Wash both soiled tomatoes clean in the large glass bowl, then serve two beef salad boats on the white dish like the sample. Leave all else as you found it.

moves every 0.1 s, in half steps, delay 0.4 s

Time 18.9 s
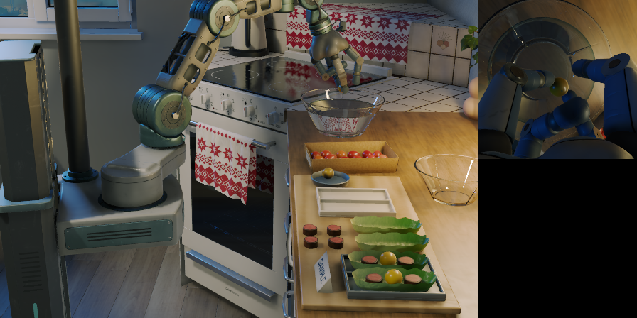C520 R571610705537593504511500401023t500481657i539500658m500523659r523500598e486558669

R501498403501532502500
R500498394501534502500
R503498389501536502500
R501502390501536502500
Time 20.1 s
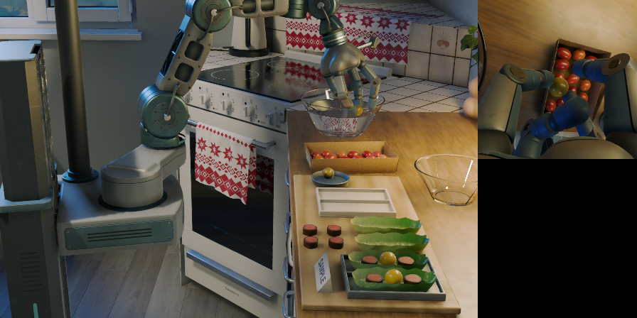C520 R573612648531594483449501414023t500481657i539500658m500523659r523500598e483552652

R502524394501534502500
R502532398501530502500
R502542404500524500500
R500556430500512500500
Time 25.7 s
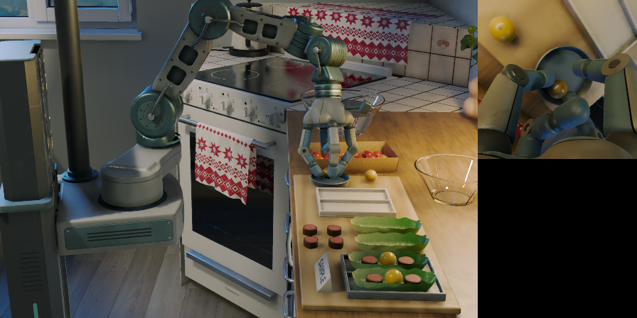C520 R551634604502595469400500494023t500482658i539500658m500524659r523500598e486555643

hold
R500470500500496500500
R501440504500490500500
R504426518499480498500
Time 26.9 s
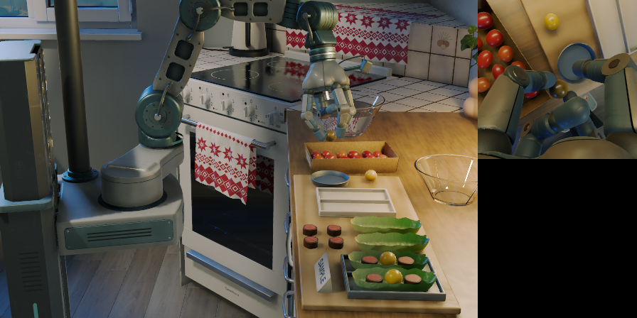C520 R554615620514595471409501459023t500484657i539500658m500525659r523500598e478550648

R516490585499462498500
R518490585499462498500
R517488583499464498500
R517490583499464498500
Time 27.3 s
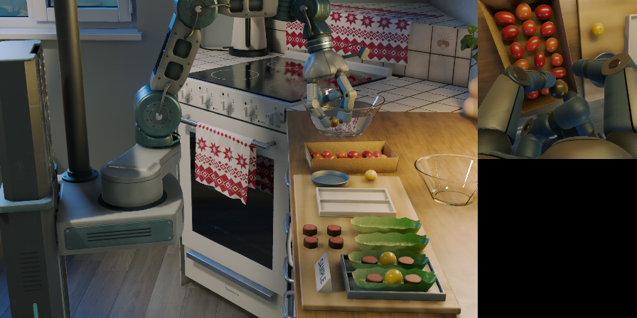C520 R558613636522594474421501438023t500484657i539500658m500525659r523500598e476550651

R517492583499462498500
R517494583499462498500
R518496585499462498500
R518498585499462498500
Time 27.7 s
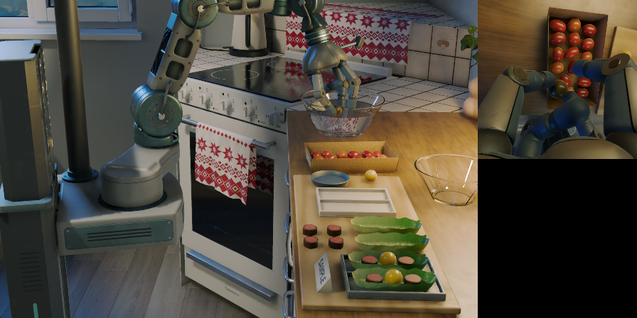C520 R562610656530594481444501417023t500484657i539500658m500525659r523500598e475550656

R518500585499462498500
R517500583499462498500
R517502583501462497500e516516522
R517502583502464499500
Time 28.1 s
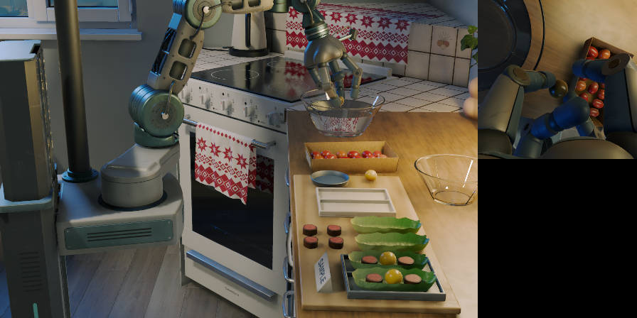C520 R565609675535593489470500405023t500484657i539500658m500525659r523500598e477552660

R517500581499466498500
R517500570499474498500
R513502559502484499500
R507500534502492499500
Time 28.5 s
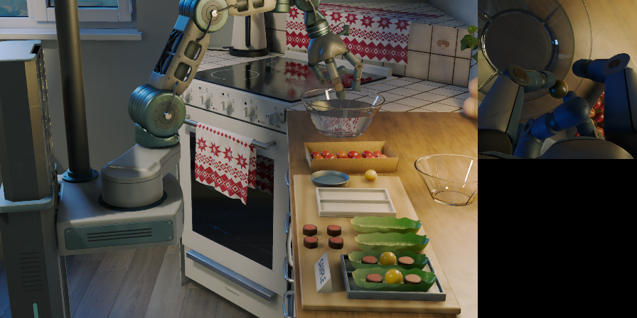C520 R569610693537593499497500400023t500484657i539500658m500525659r523500598e481555665

hold
hold
hold
hold
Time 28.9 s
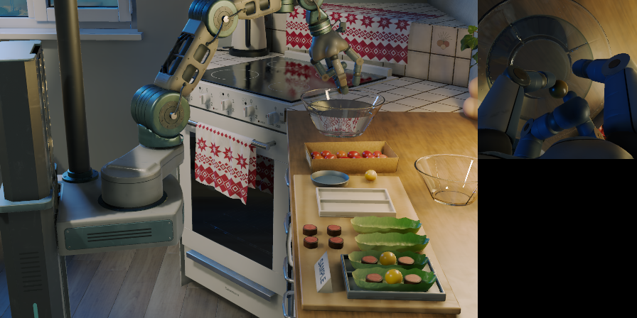C520 R571610705537593504510500401023t500484657i539500658m500525659r523500598e485558669

hold
R504522499
R506548498
R506564494
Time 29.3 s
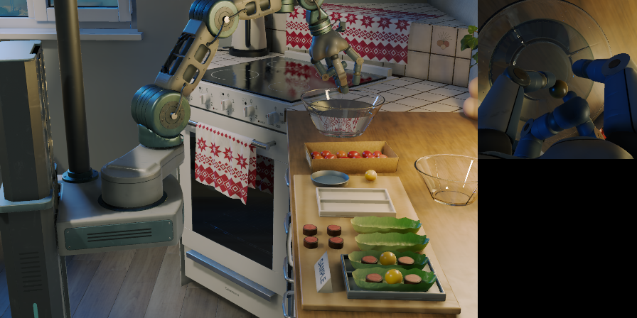C520 R571610706538593504511500401023t500484657i539500658m500525659r523500598e486559670

R509568490
R525562498
R534550514
R511532526
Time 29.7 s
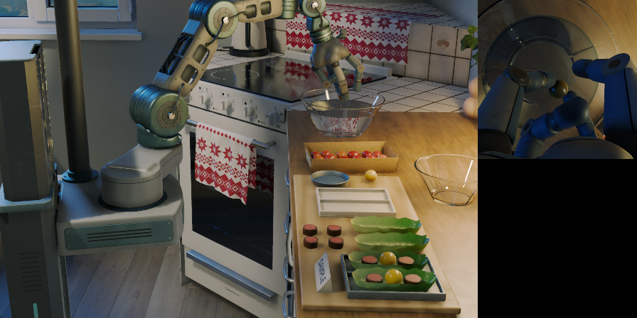C520 R572619705538593504511500401023t500484657i539500658m500525659r523500598e485559669

R476514529
R449502513
R447500488
R470500466
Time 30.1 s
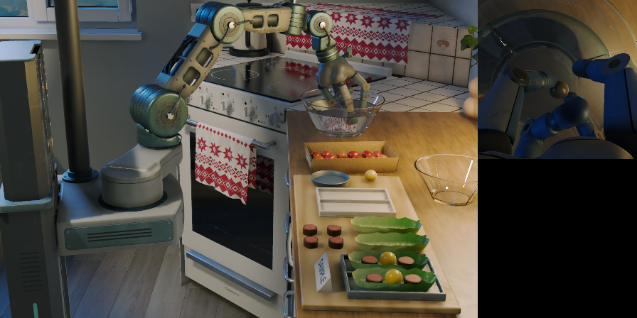C520 R577630707537593504511500401023t500484657i539500658m500525659r523500598e490563671

R496500457
R528500465
R549500483
R549502513
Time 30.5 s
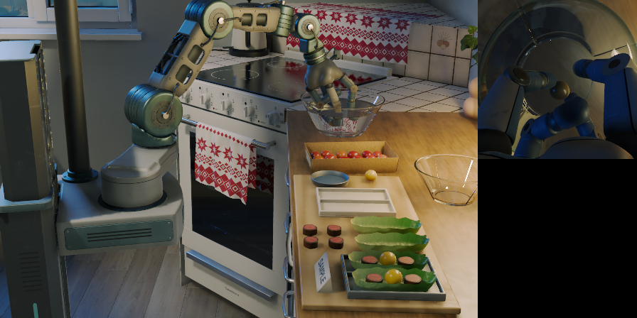C520 R568630707538592504511500401023t500484657i539500658m500525659r523500598e483560670

R535502535
R501500542e509522527
R474498534
R452498514
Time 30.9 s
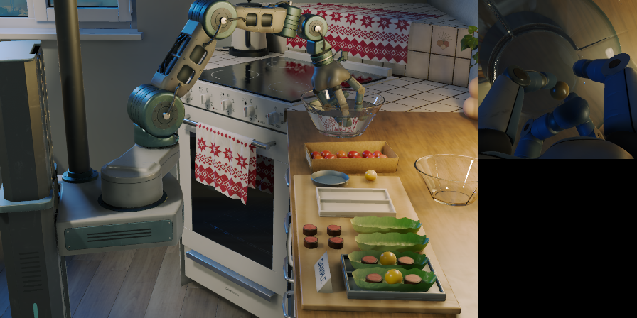C520 R576630702537593504511500401023t500484657i539500658m500525659r523500598e488560668

R449500487
R467500465
R494498458
R528500465
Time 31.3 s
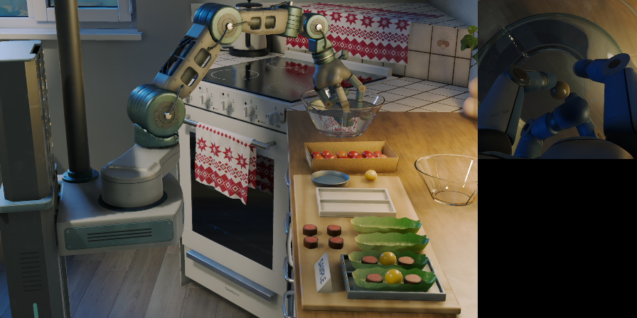C520 R573630709538593504511500401023t500484657i539500658m500525659r523500598e488563672

R549502483
R549502513
R535500535
R503500541
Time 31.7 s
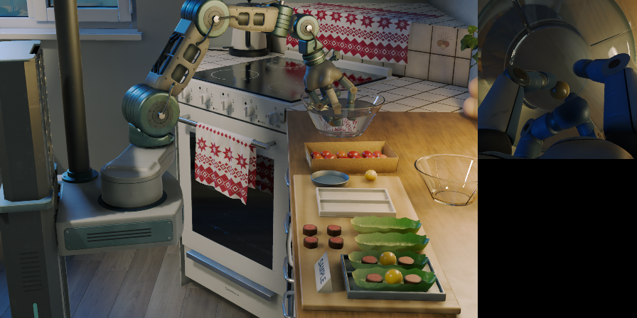C520 R570630702538592504511500401023t500484657i539500658m500525659r523500598e482558667

R474500534
R452498514
R448498490
R468498467
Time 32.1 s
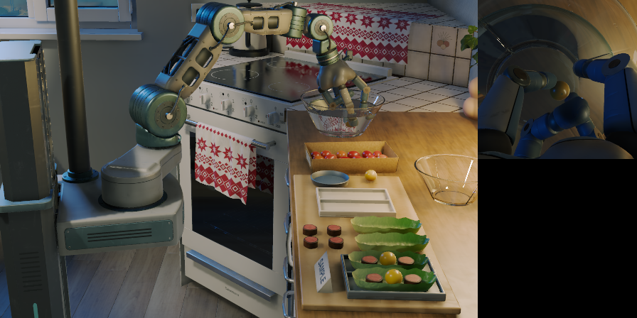C520 R577630706537593504511500401023t500484657i539500658m500525659r523500598e489562670

R495500455
R528502465
R549500483
R550500511
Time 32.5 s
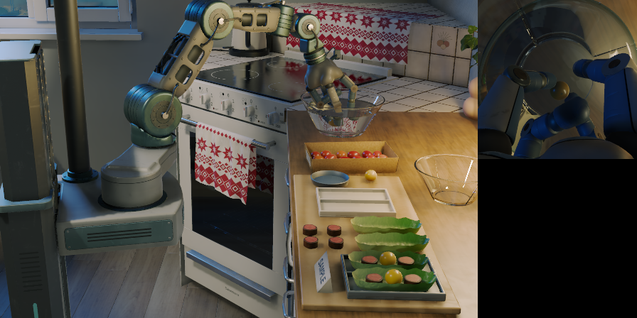C520 R568630706538592504511500401023t500484657i539500658m500525659r523500598e481559669

R534502533
R502500544
R472500537
R452498514
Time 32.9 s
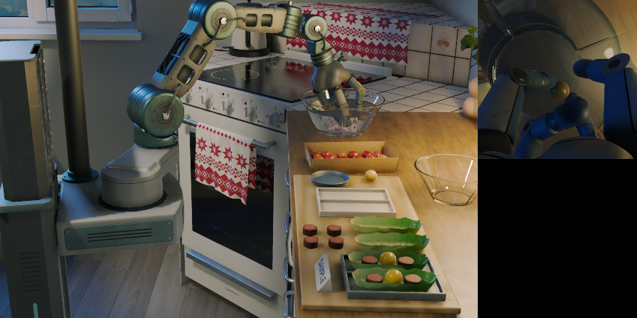C520 R575630702538593504511500401023t500484657i539500658m500525659r523500598e485559667

R449500487e449480492
R470500466
R494500458
R528500463
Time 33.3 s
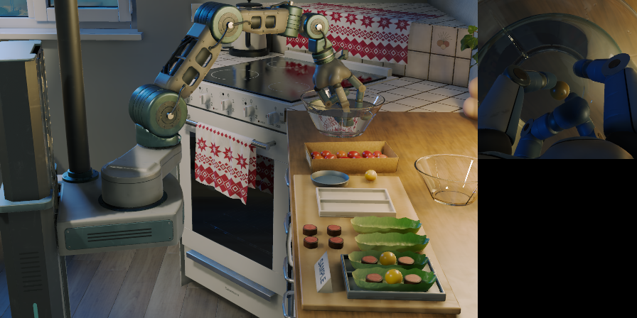C520 R572630709538593504511500401023t500484657i539500658m500525659r523500598e486561671

R549500482
R549500513
R535500535
R502500544
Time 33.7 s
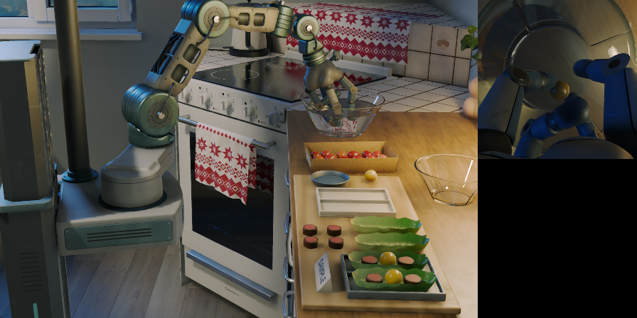C520 R570630702538592504511500401023t500484657i539500658m500525659r523500598e482559667

R475496534
R463480508
R468460481
R487434475
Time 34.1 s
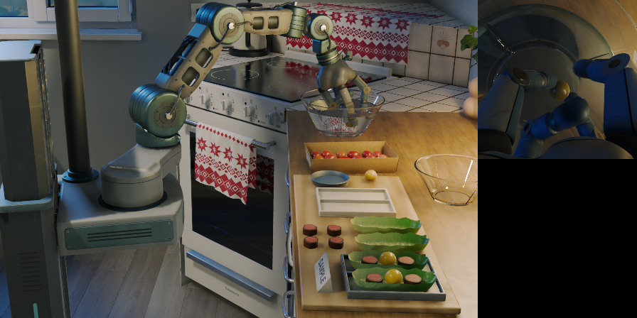C520 R577630706537593504511500401023t500484657i539500658m500525659r523500598e489562670

R504420486
R507428496
R503448497
R499470498
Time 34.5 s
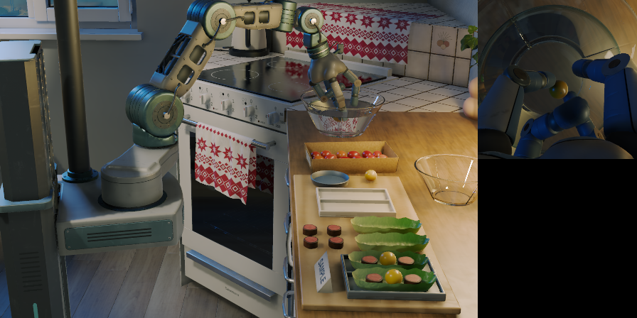C520 R571622706538592504511500401023t500484657i539500658m500525659r523500598e483559669

R500490500
hold
hold
hold
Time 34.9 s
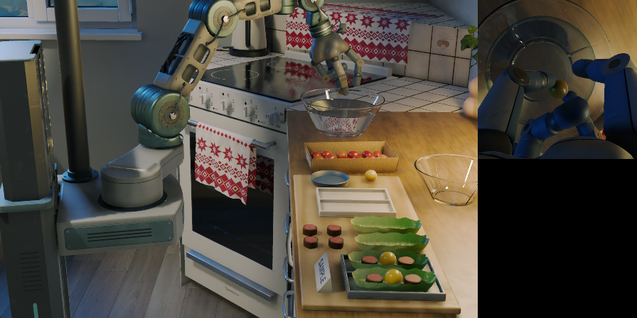C520 R572610705538592504511500401023t500484657i539500658m500525659r523500598e485558669

R502500474500508500500
R504500444500518500500
R506496418500524500500
R506496405501528502500
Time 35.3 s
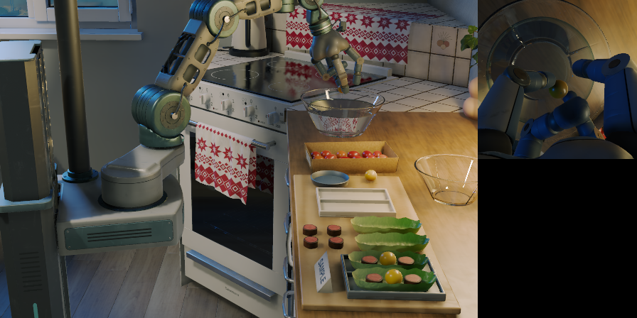C520 R572610705538593504511500401023t500484657i539500658m500525659r523500598e486559669

R508498398501532502500
R509500394501532502500e498494475
R508502392499532503500
R507502394499532503500
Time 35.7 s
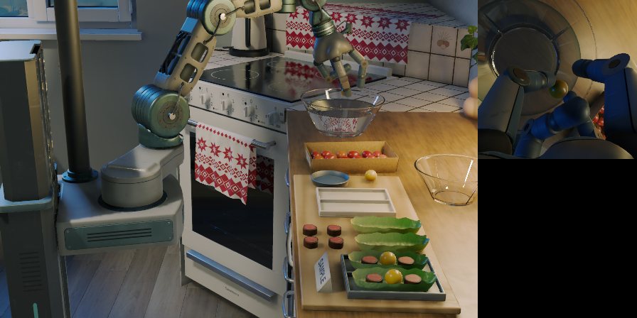C520 R573609690538593498495501400023t500484657i539500658m500525659r523500598e484555664

R509508394501534502500
R509512394500534500500
R507516394500532500500
R507518394499532503500
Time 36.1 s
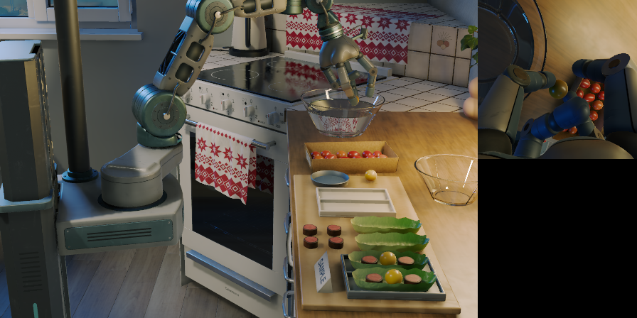C520 R575610667535593490471501404023t500484657i539500658m500525659r523500598e484554658

R507518394499532503500
R509518396501532502500
R509518396500532500500
R509518396500532500500
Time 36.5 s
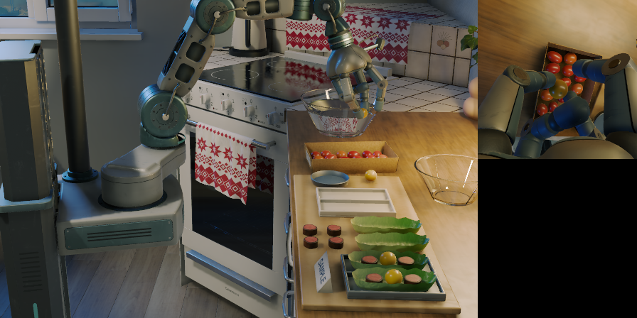C520 R576612647532593484451501413023t500484657i539500658m500525659r523500598e485553653

R507520396501532502500
R507520396501530502500
R508530398498524501500
R507540407498518501500e525518466
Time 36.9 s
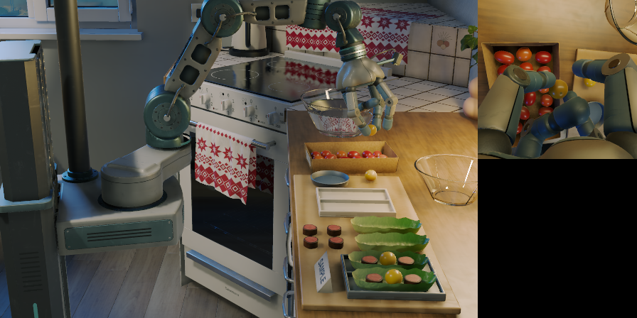C520 R578617621525594476430501429023t500484657i539500658m500525659r523500598e493554645

R504554435e517520475
R504560463
R502554487
R499540496
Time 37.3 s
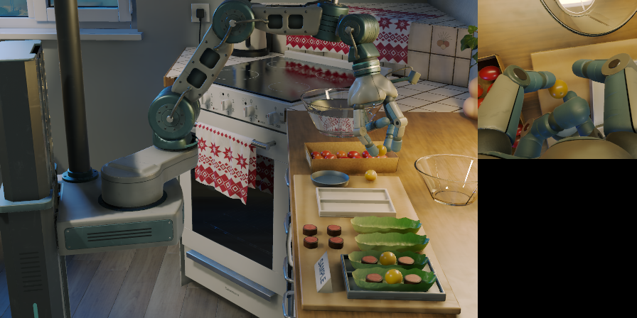C520 R580623599519594472418500443023t500484657i539500658m500525659r523500598e500557637

R500520500
hold
hold
hold
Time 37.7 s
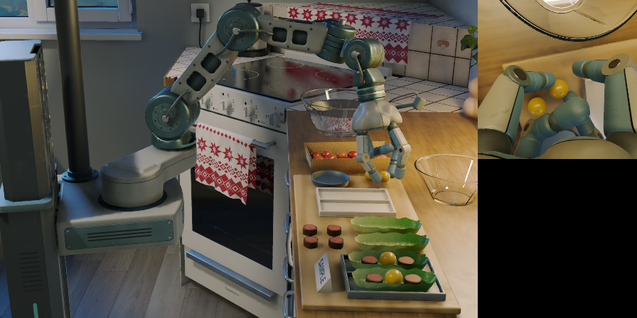C520 R580634594518594472417499444023t500484657i539500658m500525659r523500598e502560634

Rt500496499i505500500m500503499
hold
Ri505500500
Rt500496499i505500500m500503499
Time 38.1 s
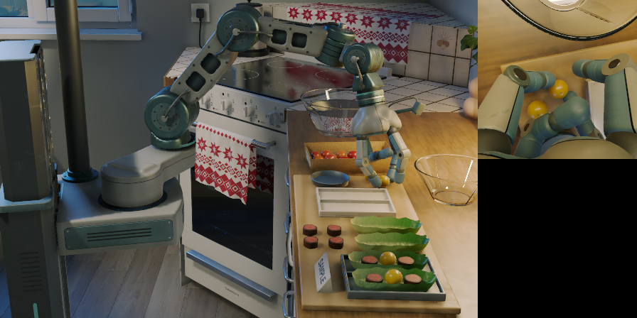C520 R580635594519594472417499444022t500484657i539500658m500525659r523500598e502560634

Rt500496499i505500500
Rt500495500i505500500m500503499
Rt500493501i505500500
Rt500492501i505500500m500503499
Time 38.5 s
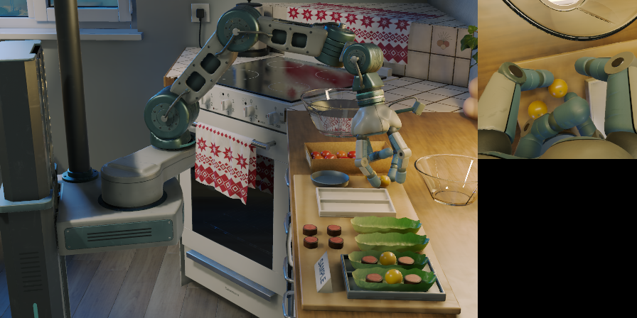C520 R580635594519594472417499444030t500479656i544500658m500528658r523500598e502560634

Rt500493501i505500500
Ri505500500m500503500
Rt500498501i505500500m500504500
Ri505500499m500504500
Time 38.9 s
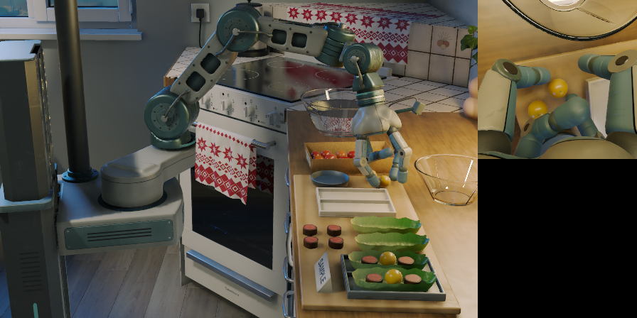C520 R580635594519594472417499444040t500472656i550500658m500531657r523500598e502560634

R500496500m500508500
R499472498502498499500i502500500
R498446494502494499500i501500500
R490436478500482500500
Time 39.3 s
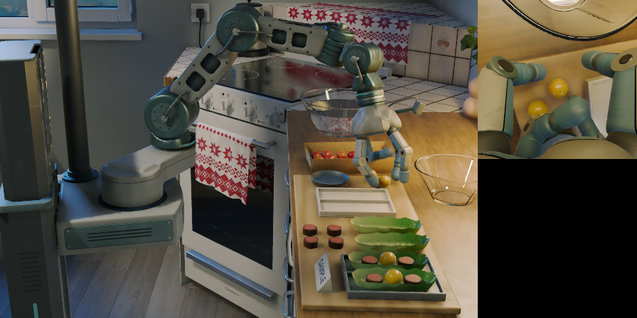C520 R580635594519594472417499444047t500468657i555500658m500534657r523500598e502560634

R483440457500472500500
R476462436500466500500
R474486422500464500500
R472498417500464500500
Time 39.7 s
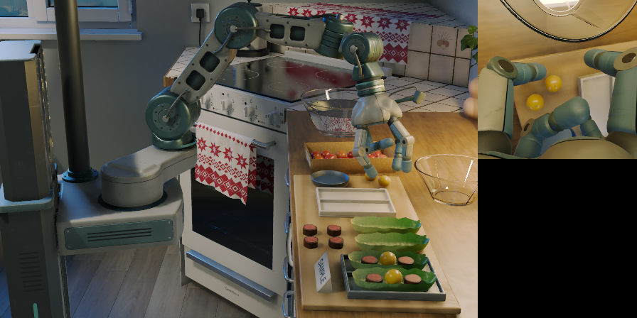C520 R580628594520594473420500441054t500467658i557500657m500541657r523500598e501559634

R471502415500466500500
R472502417501466497500
R472502417501466497500
R469502415500466500500
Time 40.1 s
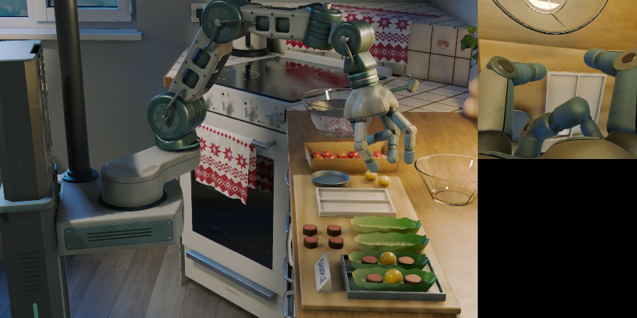C520 R575621577527594479440500420055t500467658i557500657m500541657r523500598e494554625

R471502415500466500500e504512437
R472502417500466500500e507516428
R473502418502466499500
R477502432502474499500
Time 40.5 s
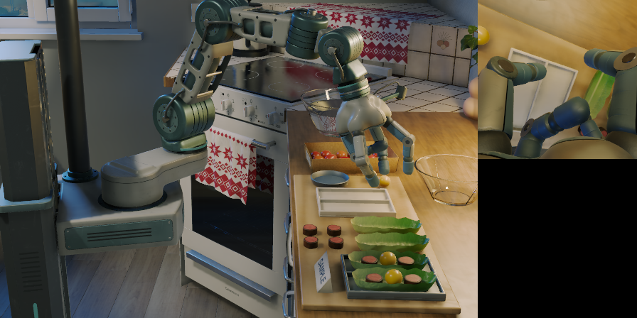C520 R570621562532594486459500409055t500467658i557500657m500541657r523500598e493553617

R482504447500484500500
R491502473499492498500
hold
hold
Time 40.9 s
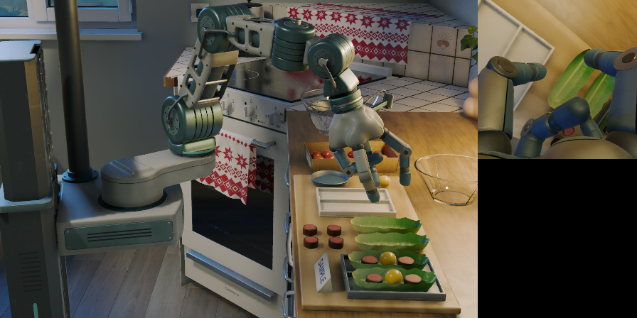C520 R563622543534594495484500401055t500467658i557500657m500541657r523500598e495556599

hold
R500500500
R502502499
R508518497
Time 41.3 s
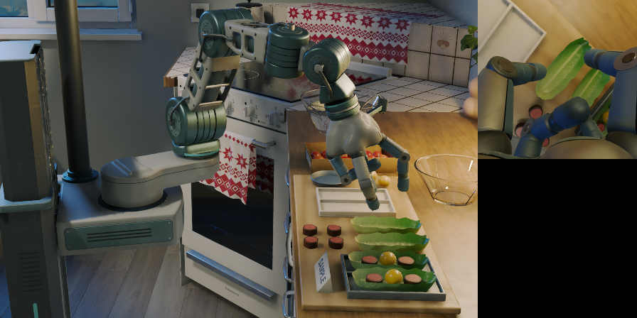C520 R562622539535594496488500401055t500467658i557500657m500541657r523500598e495557596

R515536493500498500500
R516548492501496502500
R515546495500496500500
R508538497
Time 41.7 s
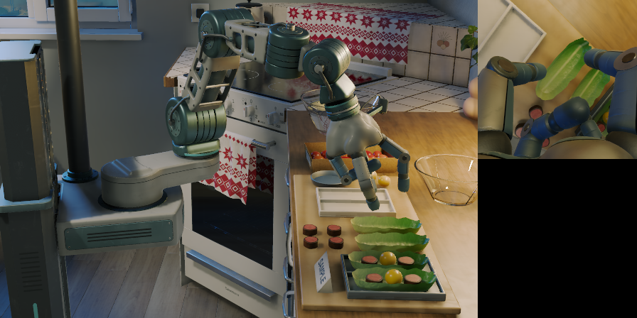C520 R563623539535594495488500401055t500467658i557500657m500541657r523500598e495557596

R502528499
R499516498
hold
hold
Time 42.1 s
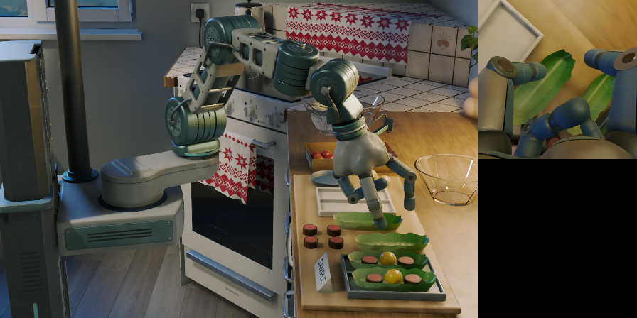C520 R566633538535594497490500400055t500467658i557500657m500541657r523500598e498560593

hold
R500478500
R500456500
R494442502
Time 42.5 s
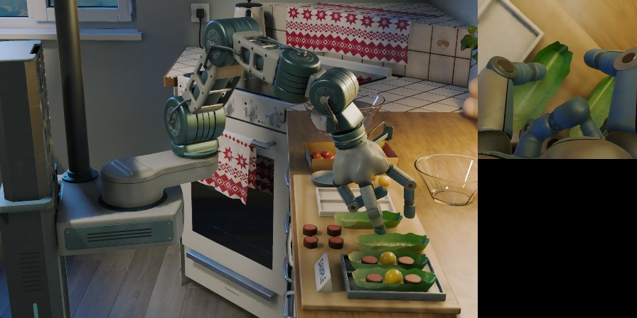C520 R566635538535594497490500400055t500467658i557500657m500541657r523500598e498561593

R488442502
R480460503
R475484502
R482498502
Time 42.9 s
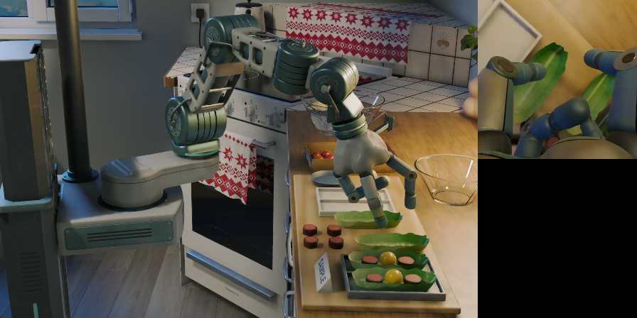C520 R565627538535594496490500400055t500467658i557500657m500541657r523500598e497559593

hold
hold
hold
R497516511501490502500
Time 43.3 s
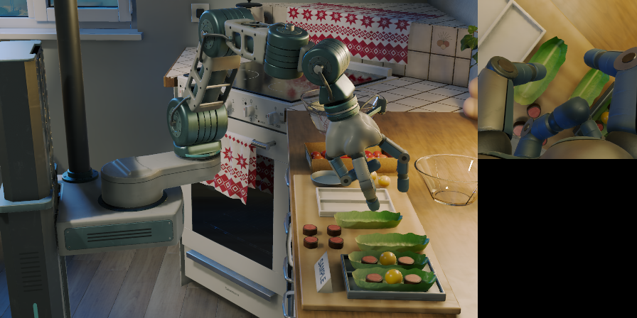C520 R561622538535594496490500400055t500467658i558500657m500541657r523500598e495556595

R496532525501482502500
R496542527501482502500
R497542522499488503500e499516509
R498538513499494503500
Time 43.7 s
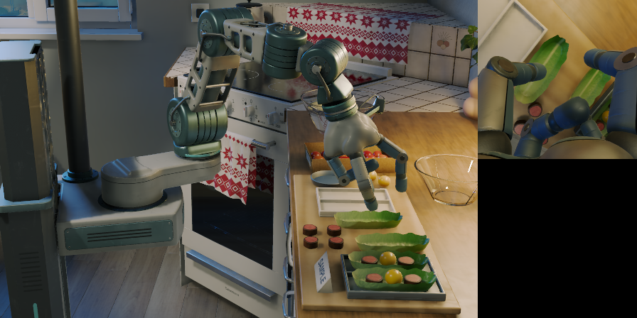C520 R561623539535594498493500400055t500467658i558500657m500541657r523500598e495556595

R499528509
R498514501
R499510498500500500500
Rt500498501
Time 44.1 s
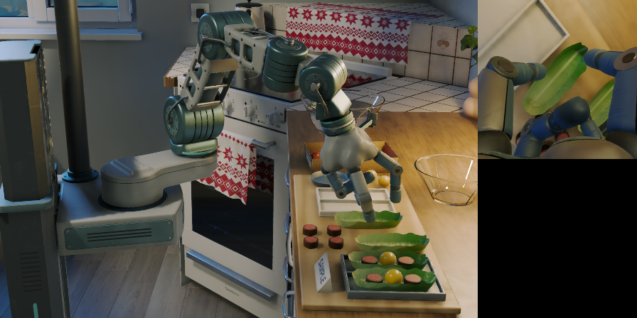C520 R560631544533594501502500400055t500467658i558500657m500541657r523500598e494558596

Rt500497501
R500508500
R500504500
R500498500
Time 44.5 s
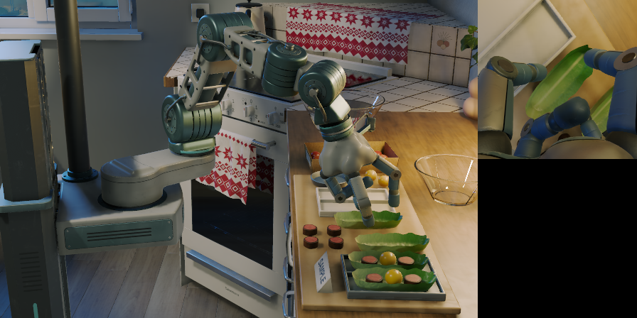C520 R560633544534594501503500400054t500468657i558500657m500541657r523500598e494559596

hold
Rt500499501
Rt500500501
Rt500501500
